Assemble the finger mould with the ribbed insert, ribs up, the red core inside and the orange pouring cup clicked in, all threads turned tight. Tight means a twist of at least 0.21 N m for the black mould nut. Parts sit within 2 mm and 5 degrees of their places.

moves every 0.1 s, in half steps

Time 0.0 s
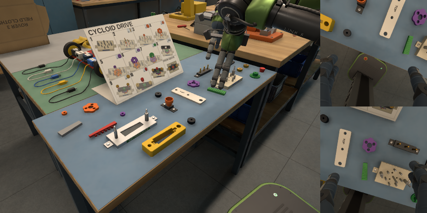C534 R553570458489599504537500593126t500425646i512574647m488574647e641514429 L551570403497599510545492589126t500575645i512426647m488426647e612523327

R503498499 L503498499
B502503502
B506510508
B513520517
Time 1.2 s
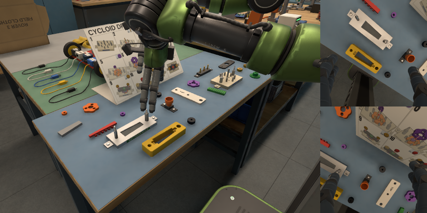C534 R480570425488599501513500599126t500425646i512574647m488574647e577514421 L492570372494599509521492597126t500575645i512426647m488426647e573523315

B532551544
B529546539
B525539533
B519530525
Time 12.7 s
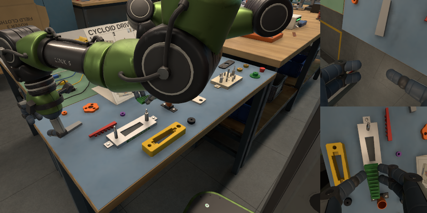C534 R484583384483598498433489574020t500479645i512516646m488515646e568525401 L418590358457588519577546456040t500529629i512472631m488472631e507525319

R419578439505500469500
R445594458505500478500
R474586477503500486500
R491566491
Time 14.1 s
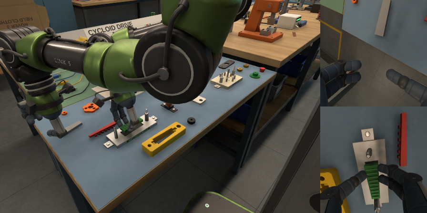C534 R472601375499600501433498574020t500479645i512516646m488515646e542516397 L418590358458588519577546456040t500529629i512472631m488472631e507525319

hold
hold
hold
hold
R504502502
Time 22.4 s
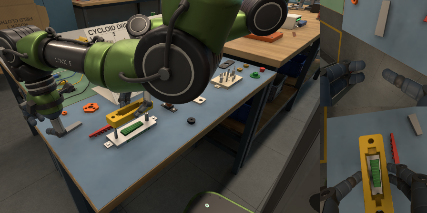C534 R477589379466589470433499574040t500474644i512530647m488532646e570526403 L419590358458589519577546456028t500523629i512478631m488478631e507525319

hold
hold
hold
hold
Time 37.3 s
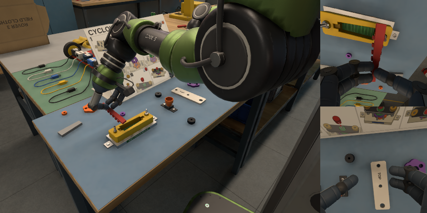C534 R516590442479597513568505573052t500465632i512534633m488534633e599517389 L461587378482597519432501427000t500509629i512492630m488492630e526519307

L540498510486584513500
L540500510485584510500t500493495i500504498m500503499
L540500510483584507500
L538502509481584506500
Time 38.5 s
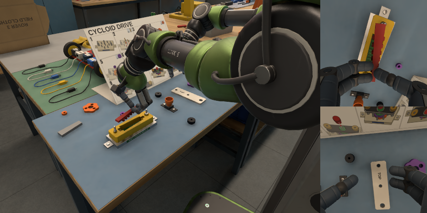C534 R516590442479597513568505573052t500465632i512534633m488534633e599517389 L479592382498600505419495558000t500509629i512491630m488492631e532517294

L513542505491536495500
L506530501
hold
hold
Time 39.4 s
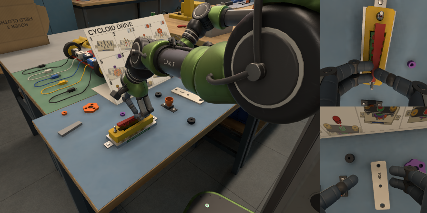C534 R516590442479597513568505573052t500465632i512534633m488534633e599517389 L481599383501600501429499571000t500509629i512491630m488492631e531517297

L504520497
L503520499
L501518498
hold
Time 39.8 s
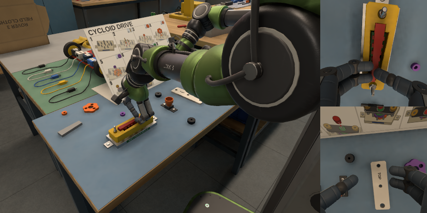C534 R516590442479597513568505573052t500465632i512534633m488534633e599517389 L481602383501600502429500571000t500509629i512491630m488492631e531518297

hold
hold
hold
R510502494497500496500 Lt500497498i500503499m500502499
R520506488495500493500 Lt500500501i500501500m500501500
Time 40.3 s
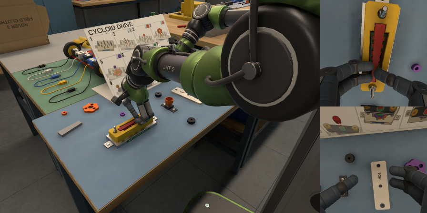C534 R516590442479597512568505573052t500465632i512534633m488534633e599517389 L481603383501600502429500571000t500509629i512491630m488492631e531518297

R543516475490500488500 Lt500502500i500498500m500498500
R559528461489498483500 L503496499t500503500i500497500m500497500
R563544458488498476500 L503484499t500505500i500495500m500495500
R555556464489498469500 L501468498500498500500t500508500i500492500m500491500
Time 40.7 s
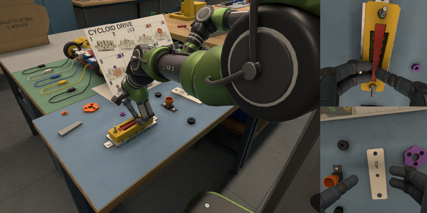C534 R524594437488599507568504573052t500465632i512534633m488534633e601516387 L481602382501600501429500571006t500512629i512488631m488489631e531518297

R535554476490498472500 L490452493505482503500t500507500
R518544487493498478500 L480444487512462507500
R507526495 L470452480519432510500
L465464477525408513500
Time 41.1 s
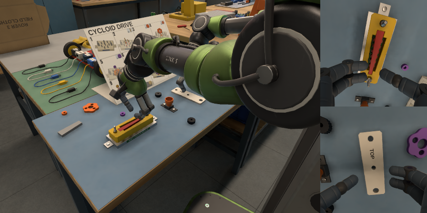C534 R529602434501600502567498574052t500465632i512534633m488534633e599517390 L478594381498600506418495557019t500518629i512482631m488482631e533517294

L462476478528390510500m500500499
L463484480532380508500
R501500498 L464488483533374502500
L465492484536374496500
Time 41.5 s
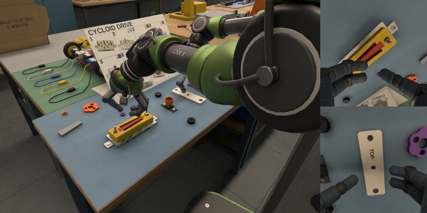C534 R529602434501600502567498574052t500465632i512534633m488534633e599517390 L472591378487597518401487496020t500519629i512482631m488482630e532517293

L466494482536374492500
L466496482538376488500
L467496481540376485500
L467496481541378483500
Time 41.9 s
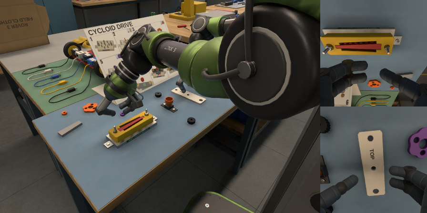C534 R529602434501600502567498574052t500465632i512534633m488534633e599517390 L466590376477594526428501431020t500519629i512482631m488482630e530518299

L468498479541378478500
L467498481540380476500
L467500481539380473500
L465498481538382470500
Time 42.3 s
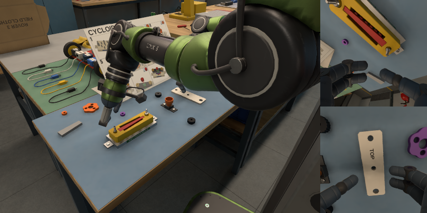C534 R529602434501600502567498574052t500465632i512534633m488534633e599517390 L461590373470591529489527404020t500519629i512482631m488482630e528518304

L465498481539382469500
L465498481537382468500
L467498481537382468500
L467498481537382468500
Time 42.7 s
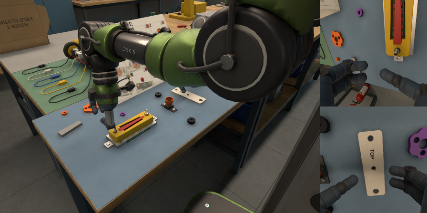C534 R529602434501600502567498574052t500465632i512534633m488534633e599517390 L455590370468590528554542427020t500519629i512482631m488482630e525519309

L467498481539380469500
L466498482539380469500
L466498482539380469500
L466498482538382470500
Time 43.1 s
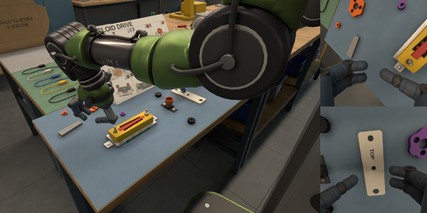C534 R529602434501600502567498574052t500465632i512534633m488534633e599517390 L449590367466591525592537488020t500519629i512482631m488482630e524519311

L467500481537380472500
L467500481539380473500
L469500481541380474500
L469498481542380477500
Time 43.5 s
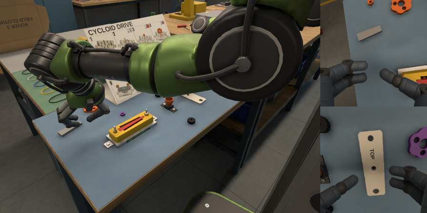C534 R529602434501600502567498574052t500465632i512534633m488534633e599517390 L443590364466592521581518555020t500519629i512482631m488482630e526519310

L469498481542380479500
L467498481546380481500
L466498480547382484500
L464500479549384485500
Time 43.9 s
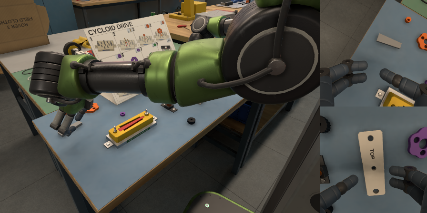C534 R529602434501600502567498574052t500465632i512534633m488534633e599517390 L437590362464591519529491595020t500519629i512482631m488482630e532518308

L458500476547392488500
L453500473543404491500
L455500474532428494500
L460500477522454498500
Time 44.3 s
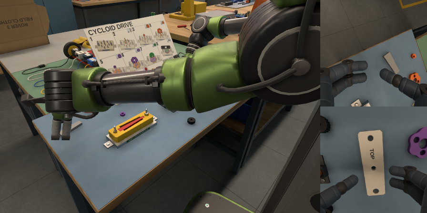C534 R529602434501600502567498574052t500465632i512534633m488534633e599517390 L430590358460589520473468591020t500519629i512482631m488482630e535518308

L473498483
hold
L497498496502498501500
L500498500
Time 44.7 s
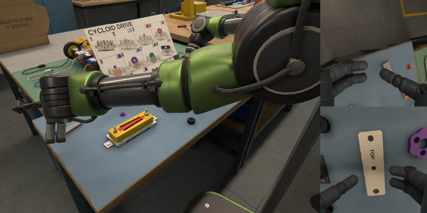C534 R529602434501600502567498574052t500465632i512534633m488534633e599517390 L426590356458588520464464586020t500519629i512482631m488482630e534518308

hold
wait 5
Lt500502502i500498502m500498502
Lt500513511i500488510m500488510
Lt500533518i500468517m500468517
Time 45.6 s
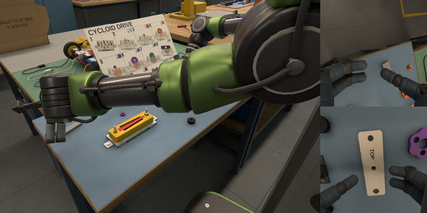C534 R529602434501600502567498574052t500465632i512534633m488534633e599517390 L426590356458588520464463586027t500522633i512479634m488479634e534518308

Lt500545515i500453514m500453514
Lt500539506i500458506m500458506
Li500475499
Lt500512498i500489498m500489498
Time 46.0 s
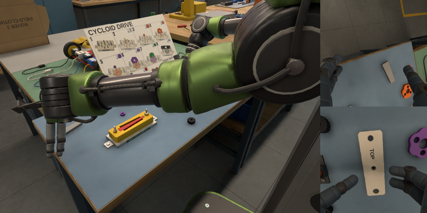C534 R529602434501600502567498574052t500465632i512534633m488534633e599517390 L426590356458588520464463586122t500569647i512430648m488430648e534518308

hold
hold
R502508501
R502518501
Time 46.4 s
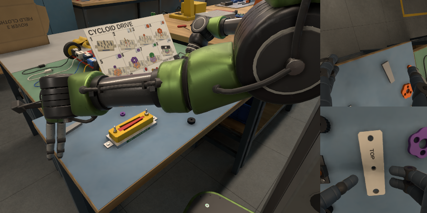C534 R529603434501600502567498574052t500465632i512534633m488534633e599517390 L426590356458588520464463586126t500575646i512426647m488426647e534518308

R502530501
R502538501
R502538501
R500530500
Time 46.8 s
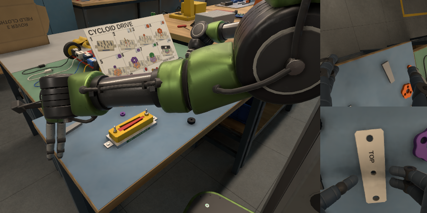C534 R529608434502600501567498574052t500465632i512534633m488534633e597518392 L426590356458588520464463586126t500575646i512426647m488426647e534518308

R500518500
hold
hold
hold
hold
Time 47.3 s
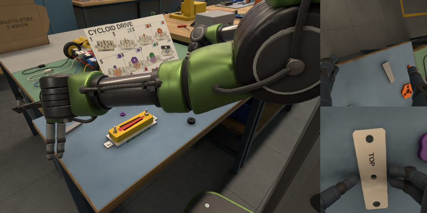C534 R529611434501600502567498574052t500465632i512534633m488534633e596518392 L426590356458588520464463586126t500575646i512426647m488426647e534518308

Rt500505498i500495498m500495498
hold
Rt500504498
Rt500502499i500496499m500496499
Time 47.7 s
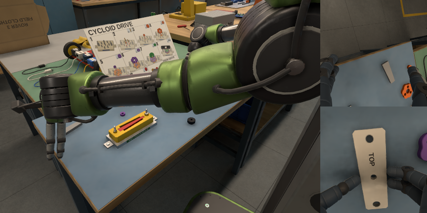C534 R529611434501600502567498574043t500470630i512529631m488529631e596518392 L426590356458588520464463586126t500575646i512426647m488426647e534518308

Rt500506499i500495499m500495499
Ri500495500m500495500
Rt500501500i500499500m500499500
Rt500503498i500497499m500497499
hold
Rt500504499i500496499m500496499
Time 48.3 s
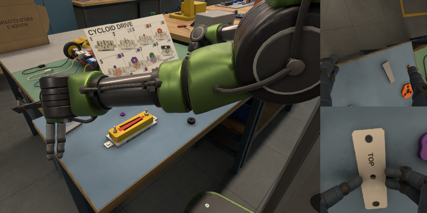C534 R529610434501600502567498574036t500474628i512526631m488526631e596518392 L426590356458588520464463586126t500575646i512426647m488426647e534518308

Rt500504499
hold
Rt500504499i500496499m500496499
Rt500505498i500495498m500495498
Lt500496500i500505500m500504500
Lt500488500i500512500m500512500
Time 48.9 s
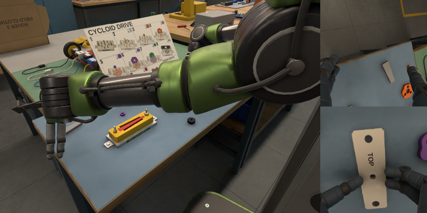C534 R529610434501600501567498574034t500474628i512526631m488526631e596518392 L426590356458588520464463586126t500572646i512429647m488429647e534518308

Rt500507498i500494498m500494498
Lt500490499i500510499m500510499
Rt500508497i500493497m500493497 Lt500490499i500510499m500510499
Lt500490500i500511500m500511500
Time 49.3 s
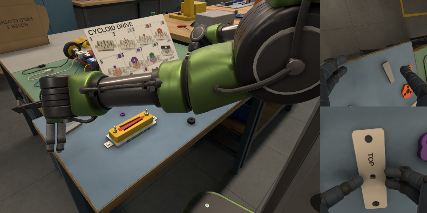C534 R529610434501600501567498574034t500475628i512526631m488526631e596518392 L426590356458588520464463586097t500558646i512444646m488444646e534518308

Lt500489500i500512500m500512500
Rt500509496i500491497m500491497 Lt500489500i500512500m500512500
Lt500489500i500512500m500512500
Rt500510495i500491496m500491496 Lt500489500i500512500m500512500
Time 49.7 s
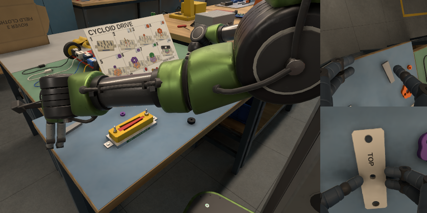C534 R529610434501600501567498574034t500475628i512526631m488526631e596518392 L426590356458588520464463586069t500544646i512458647m488458647e534518308

Lt500488500i500512500m500512500
Rt500512495i500490496m500490496 Lt500488500i500512500m500512500
Lt500496499i500504499m500504499
Lt500482495i500515497m500515497
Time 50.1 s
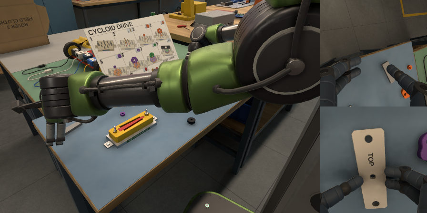C534 R529610434501600501567498574034t500475628i512526631m488526631e596518392 L426590356458588520464463586047t500533645i512469646m488469646e534518308

Rt500513494i500488495m500488495 Lt500496499i500502500m500502500
Lt500483496i500513498m500513498
Lt500505502i500497501m500496501
R503498499 Lm500496501
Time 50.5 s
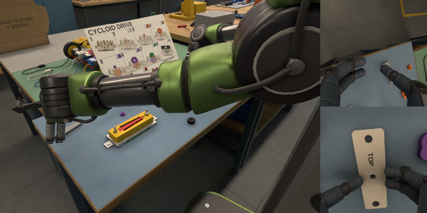C534 R529610434501600501567498574034t500475628i512526631m488526631e596518392 L426590356458588520464463586030t500524644i512476645m488476645e534518308

hold
hold
R500496500
hold
R500496500
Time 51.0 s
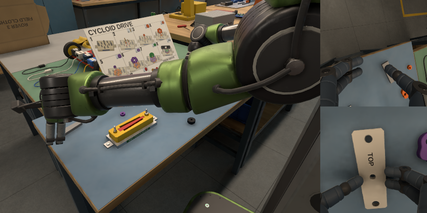C534 R529610434501600501567498574034t500474628i512526631m488526631e596518392 L426590356458588520464463586040t500530645i512472646m488472646e534518308

R503496499
R503496499
R503496499
R501492498
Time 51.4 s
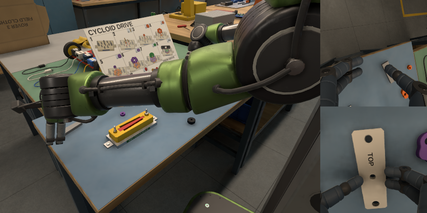C534 R529610434501600502567498574034t500474628i512526631m488526631e597518392 L426590356458588520464463586040t500530645i512472646m488472646e534518308

R501480498
R499464497500498500500
R492432489500488500500
R479406475500474500500
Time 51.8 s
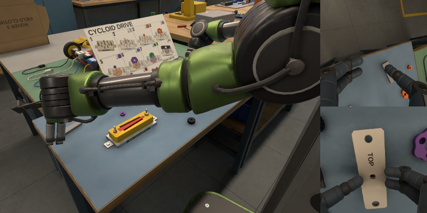C534 R528605434501600502566498575034t500474628i512526631m488526631e598517391 L426590356458588520464463586040t500530645i512472646m488472646e534518308

R457398453500452500500
R436410428500432500500
R417438409498418499500
R406462396498412499500 L500500500
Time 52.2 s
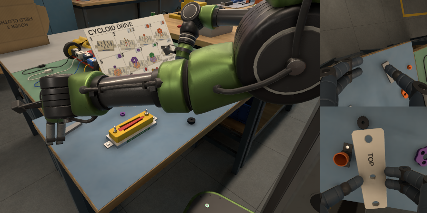C534 R519590424501600503539497592034t500474628i512526631m488526631e598518395 L426590356458588520464463586041t500530645i512472646m488472646e534518308

R400482389497410501500
R399492386497408501500
R399498386497408501500
R398500385497406501500
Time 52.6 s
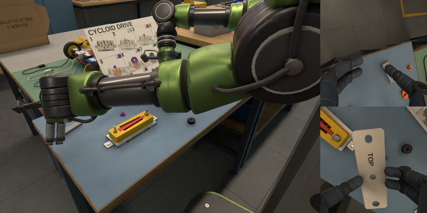C534 R502588407500600503489497599034t500474628i512526631m488526631e584519403 L426590356458588520464463586041t500530645i512472646m488472646e534518308

R398500385497408501500
R398502385497412501500
R402508390498426499500
R411516399498442499500
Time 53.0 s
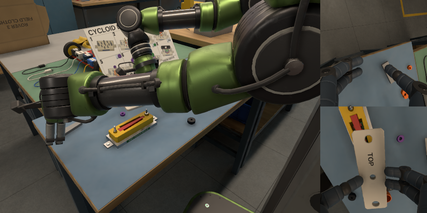C534 R485589389499600502443498582034t500474628i512526631m488526631e560515402 L426590356458588520464463586041t500530645i512472646m488472646e534518308

R435524425500464500500
R462528453499482502500
R484522478
hold
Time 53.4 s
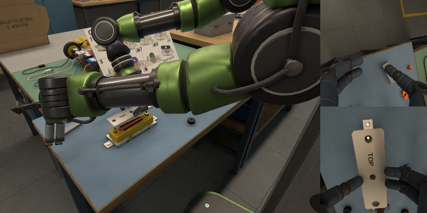C534 R476593379499600502431498572034t500474628i512526631m488526631e546510398 L425591356458588520464463586041t500530645i512472646m488472646e534518308

R501502498
hold
hold
hold
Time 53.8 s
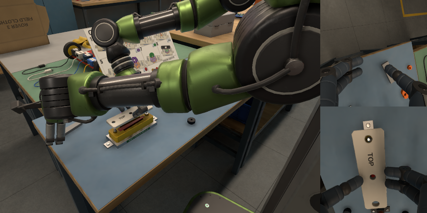C534 R476594379499600501431498572034t500474628i512526631m488526631e546510398 L426590356458588520464463586041t500530645i512472646m488472646e534518308

R503508499
R504516500498498499500
R504528500
R504534502
